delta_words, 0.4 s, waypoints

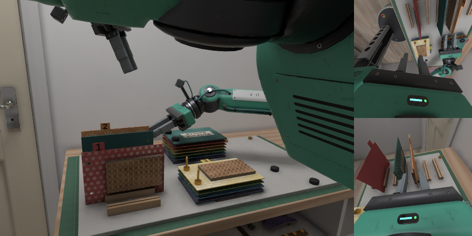R -67 242 741, -84 45 -30, -34 -1 94, 31. L -102 35 551, 37 93 -2, 7 0 100, 28. Base. Camera 1211, 1 26 97, 100 -2 0

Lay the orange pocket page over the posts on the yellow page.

R left 46 down 25 near 15 tipaway 1 L left 1
